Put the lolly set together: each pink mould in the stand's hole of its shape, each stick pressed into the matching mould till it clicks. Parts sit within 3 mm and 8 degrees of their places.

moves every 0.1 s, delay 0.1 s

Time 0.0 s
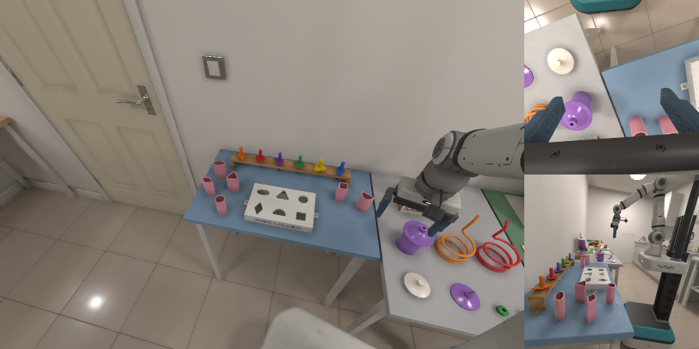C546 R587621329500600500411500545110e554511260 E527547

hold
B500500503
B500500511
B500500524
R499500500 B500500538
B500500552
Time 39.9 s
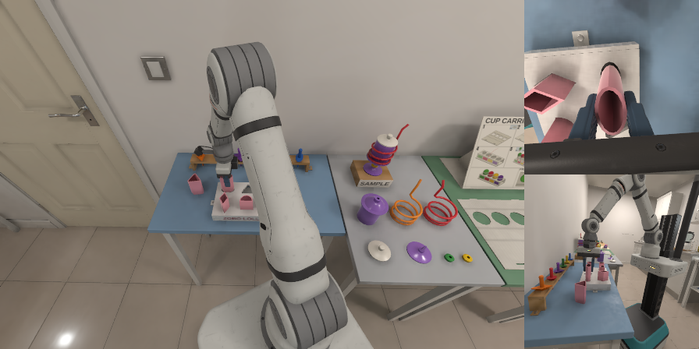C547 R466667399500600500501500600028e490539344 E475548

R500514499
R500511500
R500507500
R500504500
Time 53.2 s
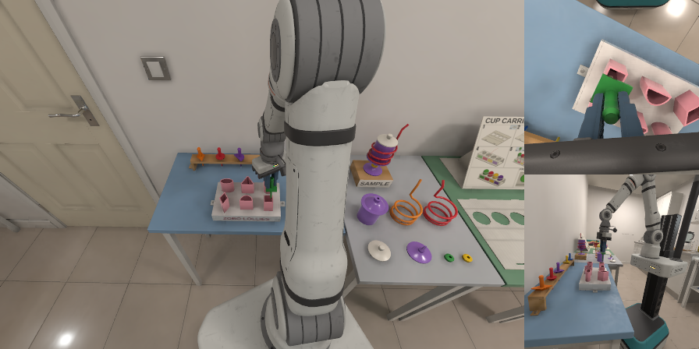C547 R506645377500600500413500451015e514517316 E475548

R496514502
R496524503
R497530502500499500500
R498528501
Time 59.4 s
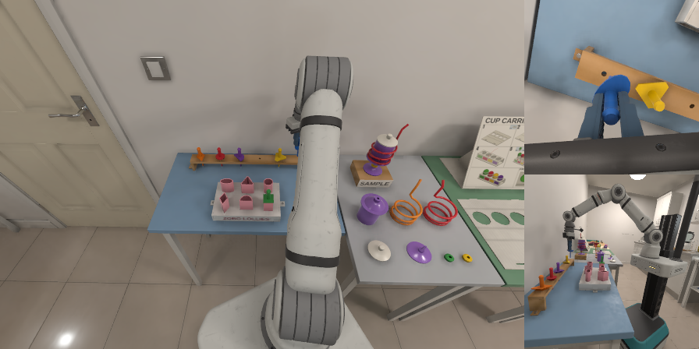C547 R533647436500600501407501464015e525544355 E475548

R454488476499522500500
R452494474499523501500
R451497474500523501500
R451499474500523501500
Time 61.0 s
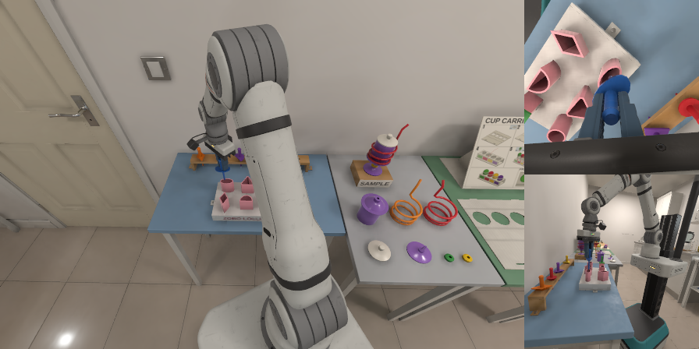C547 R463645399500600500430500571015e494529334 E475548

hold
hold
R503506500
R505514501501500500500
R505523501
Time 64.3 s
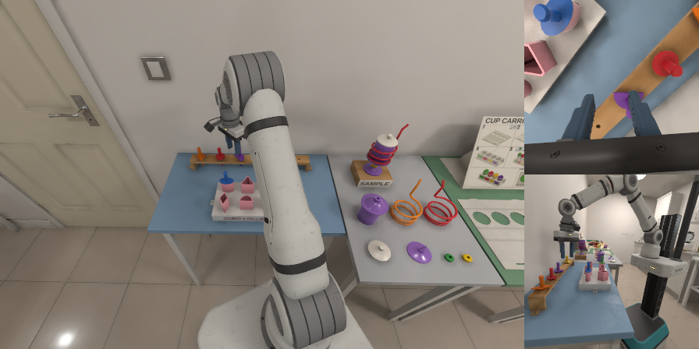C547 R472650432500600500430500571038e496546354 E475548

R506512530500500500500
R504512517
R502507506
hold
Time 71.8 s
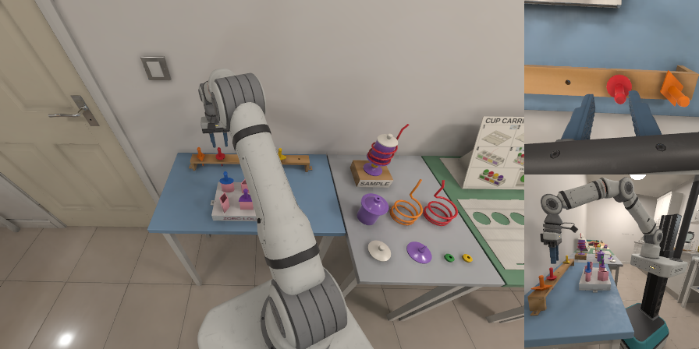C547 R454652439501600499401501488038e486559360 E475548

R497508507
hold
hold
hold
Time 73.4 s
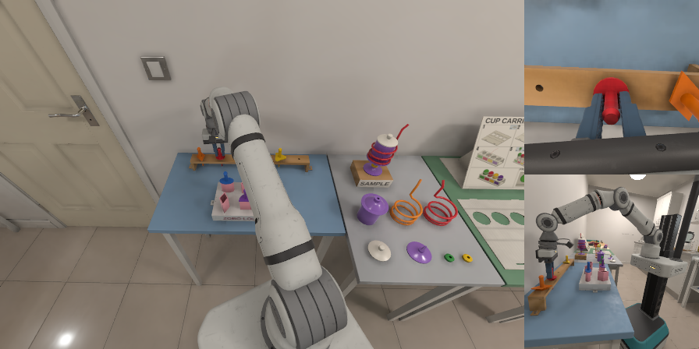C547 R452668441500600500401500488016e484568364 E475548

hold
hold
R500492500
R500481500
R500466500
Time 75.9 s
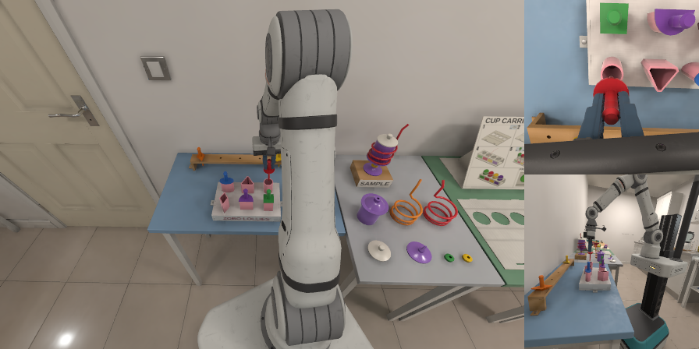C547 R505645399500600500401500489015e513524331 E475548

R500515500500498500500
R500524500500498500500
R499529499500498500500
R499527499
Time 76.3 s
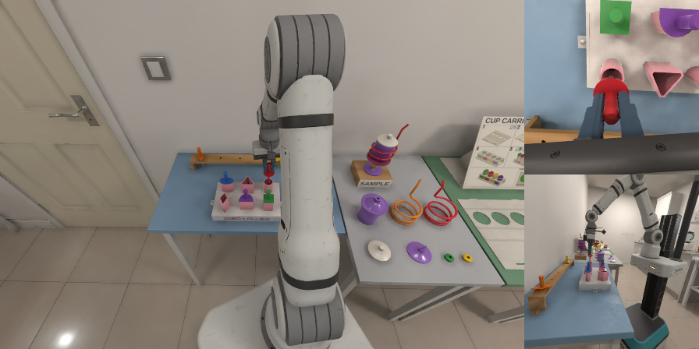C547 R505651399500600500401500487015e512526335 E475548

R500522500
R501515500
R500510500
R500508500
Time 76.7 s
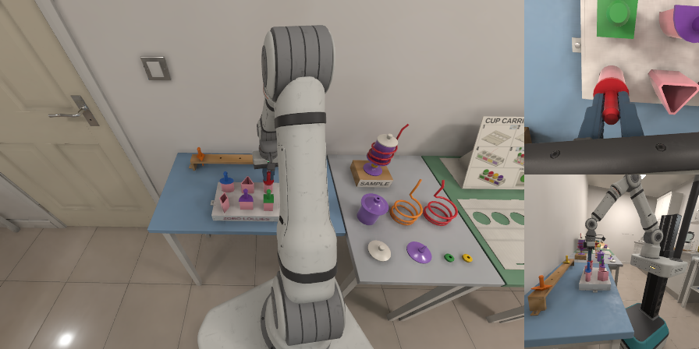C547 R505662399500600500401500486015e511531341 E475548

R500507500
hold
R500504500
R500503499
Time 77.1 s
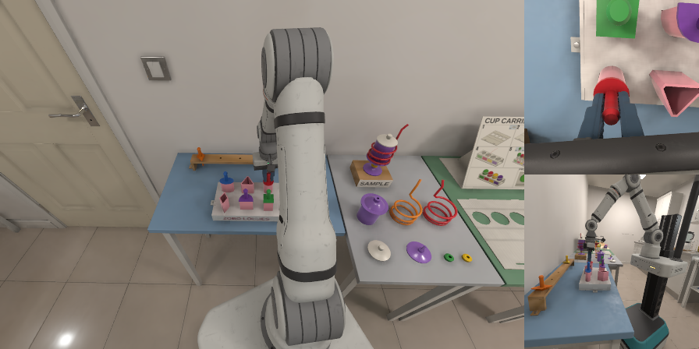C547 R505663400500600501401500486015e511532342 E475548

hold
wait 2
R500502500500500500517
hold
R500501500
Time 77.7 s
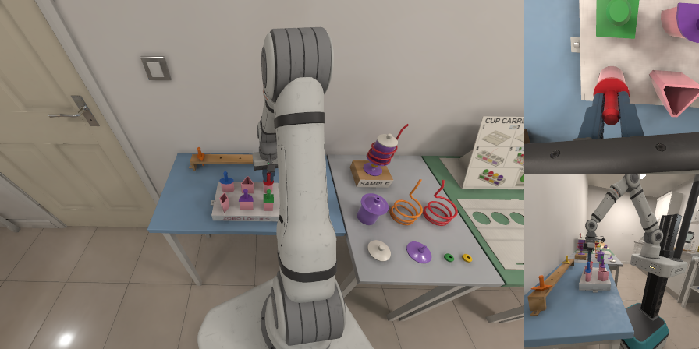C547 R505663399500600501401500486017e511532342 E475548

R500498500
R500492499
R500484500
R500472500
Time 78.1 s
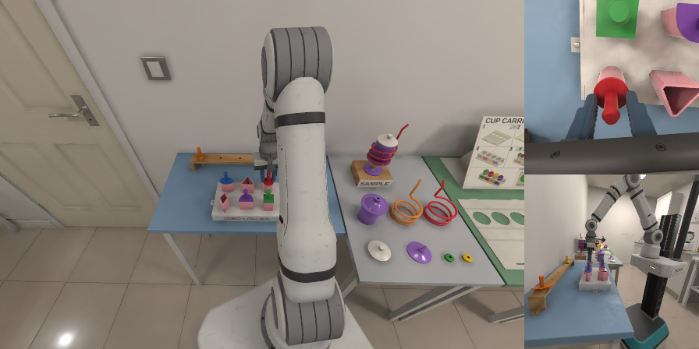C547 R505661399500600501401500486032e512530340 E475548

R501465503500500500506
R505472514
R509485528
R512496540499501500500
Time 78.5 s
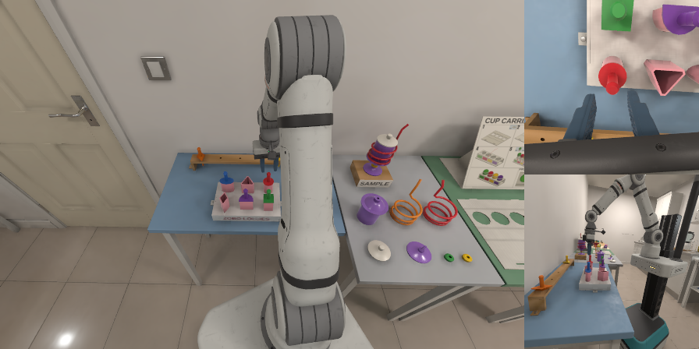C547 R506649402500600501401500486038e513526335 E475548

R514500545
R515503547
R516504548
R515507546500501500500
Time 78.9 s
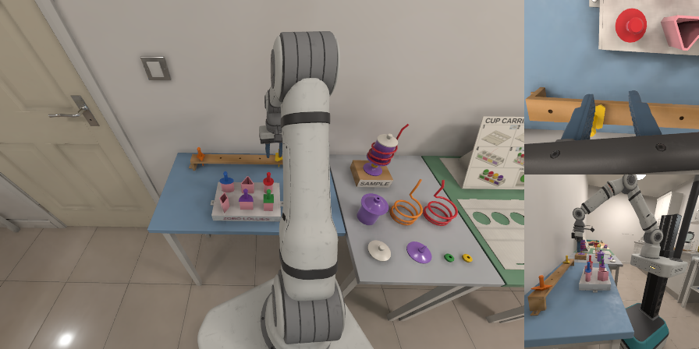C547 R511648420500600500401500487038e515535346 E475548

R513509542
R510512530
R506512517
R502507507
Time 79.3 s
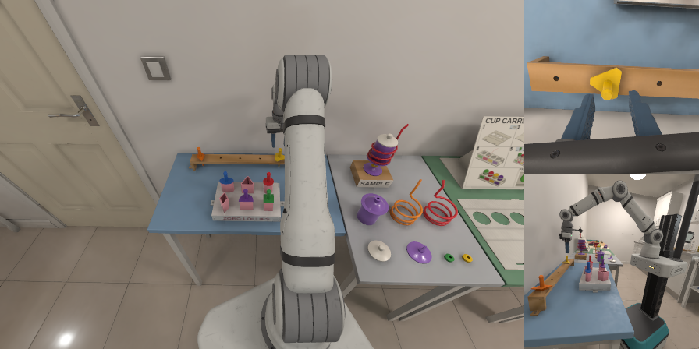C547 R517653439500600499401500488038e518549359 E475548

hold
hold
hold
hold
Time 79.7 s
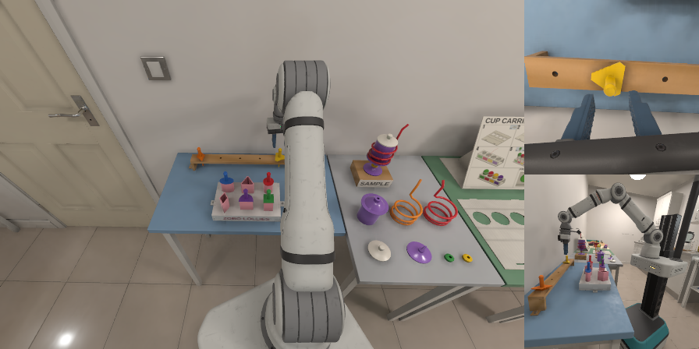C547 R518654440500600500401500488038e518549360 E475548

R501505500
R502512500
R501523500
R500529500
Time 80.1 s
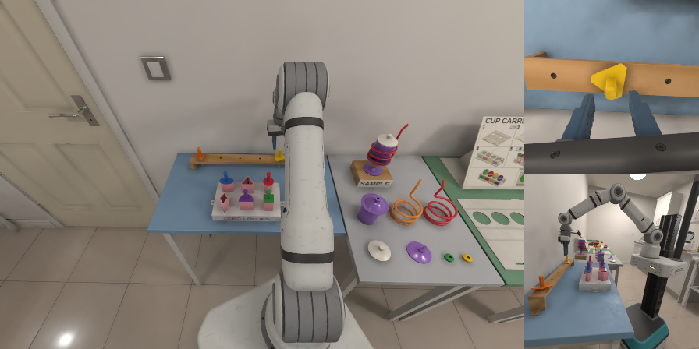C547 R518658440500600500401500488038e518550361 E475548

R500524500
R500516500501500500470
R500509499
R500505499
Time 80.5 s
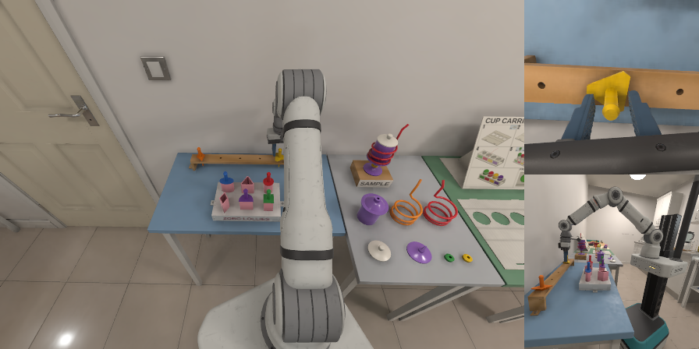C547 R518667440500600500401500488033e518555364 E475548

hold
hold
R500500500
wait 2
R500492500
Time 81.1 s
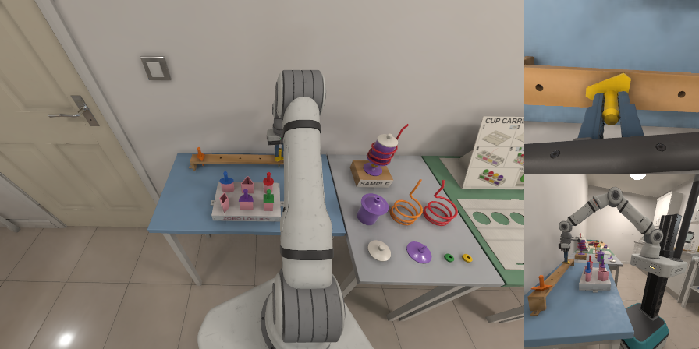C547 R518668440500600501401500488015e518556364 E475548

R500482500
R500468500
R499458499500501500500
R494460492499504500500
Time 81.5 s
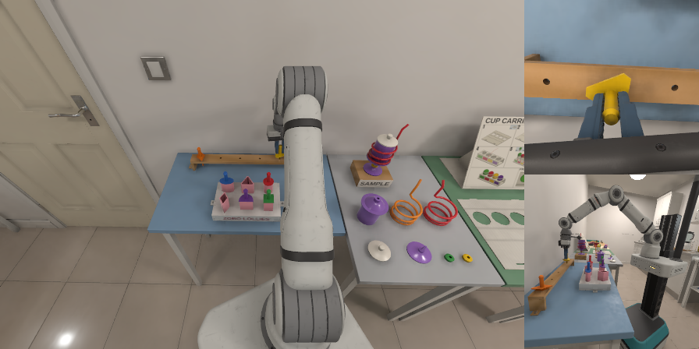C547 R518661440500600501401500488015e518552362 E475548

R487468483499507500500
R478479474500509500500
R471488466500511500500
R468494462499511500500
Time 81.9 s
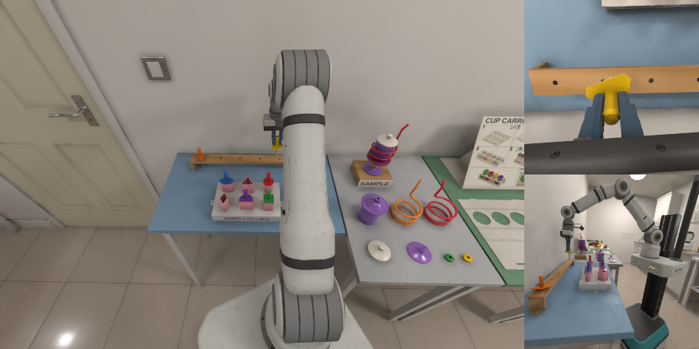C547 R512647433500600501400500497015e516541353 E475548

R468497461499511500500
R468499461500511500500
R468500462500511501500
R468500462500511501500
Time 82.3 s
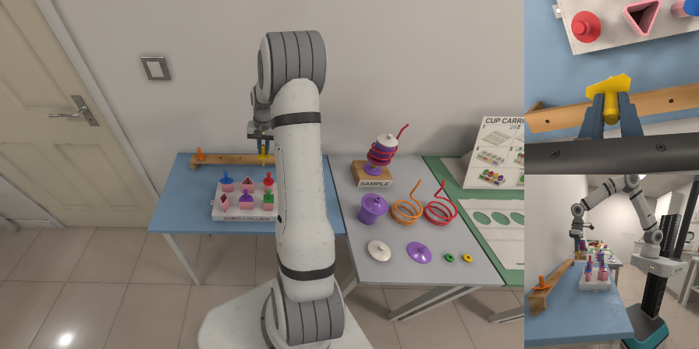C547 R498645416501600500401501515015e509532342 E475548

R470499464499510500500
R477499473499508500500
R486500483500505501500
R494500492500502501500
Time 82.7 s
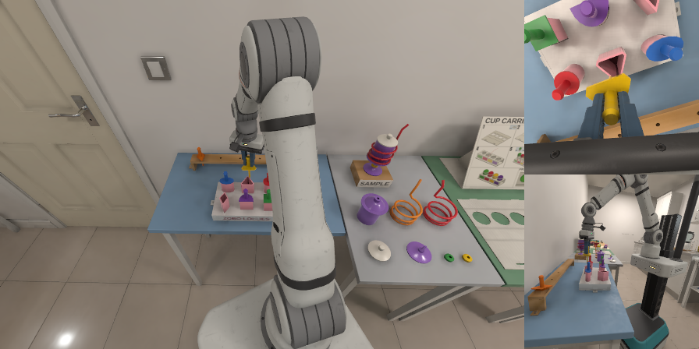C547 R486645402501600500404501529015e504526334 E475548

hold
hold
hold
R501507500
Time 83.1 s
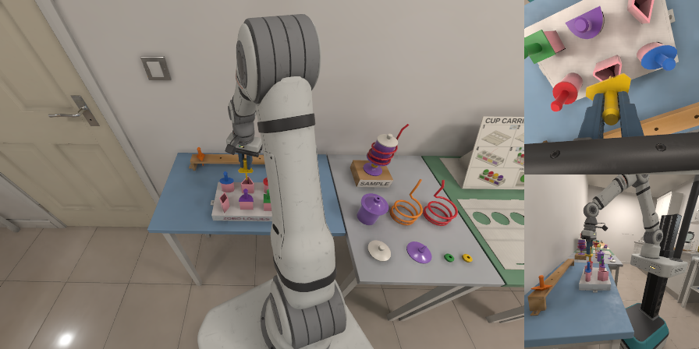C547 R484645399500600500405500531015e504526332 E475548

R502515500
R502524500
R501529500
R501528500
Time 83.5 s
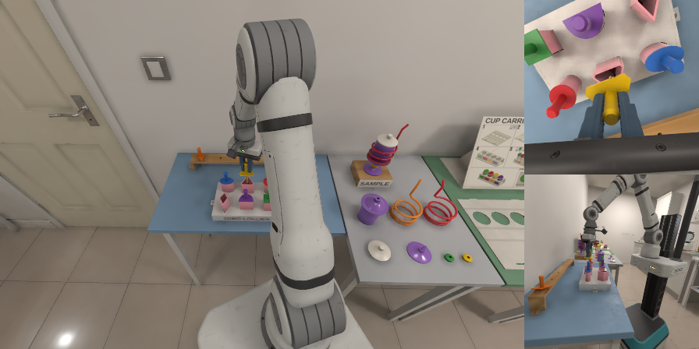C547 R485651399500600500405500531015e503528336 E475548

R500523500
R500516499
R500510499
R500507500
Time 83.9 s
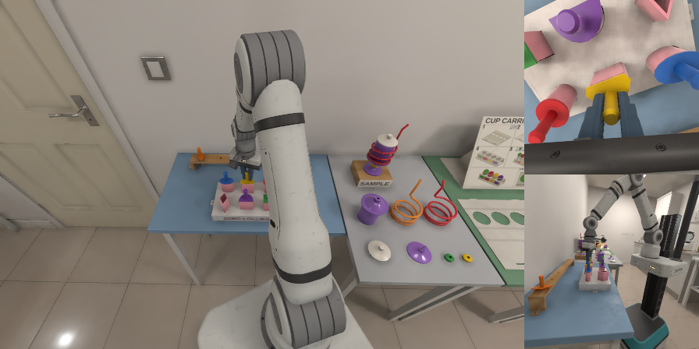C547 R485662399500600500405500531015e501533342 E475548

R500507500
R500505500
R500504500
R501503500
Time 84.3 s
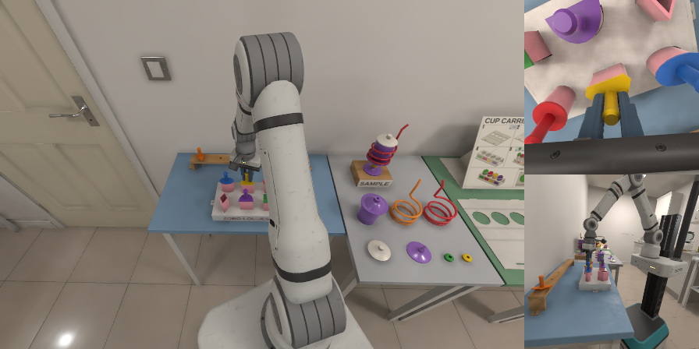C547 R485663400500600500405500531015e501533342 E475548

hold
hold
hold
R500502500500500499517
hold
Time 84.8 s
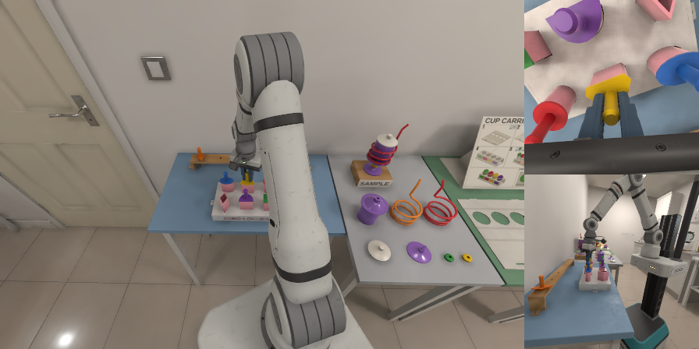C547 R485663400500600500405500531015e501533342 E475548

R500501500
R500497499
R500491499
R500483500
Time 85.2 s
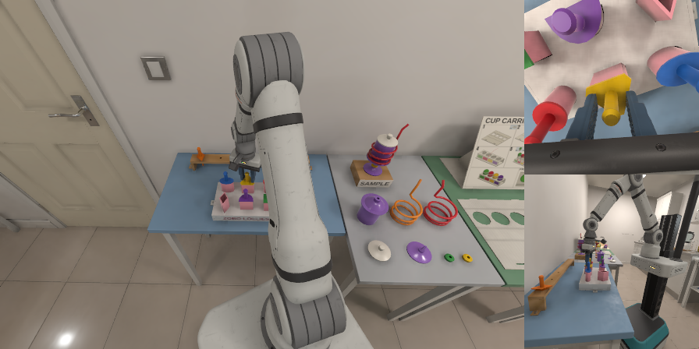C547 R485662399501600500405500531032e501533341 E475548

R500471501
R497463503500500500506
R485469512
R472482521500499500500
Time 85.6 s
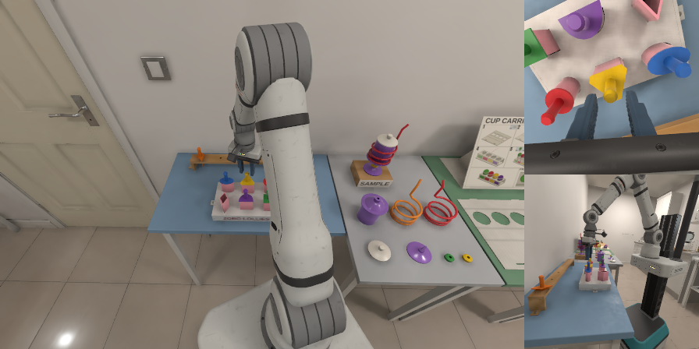C547 R484651400500600501405500531032e503528336 E475548

R463494528
R460499531
R459501531500499501500
R459502531
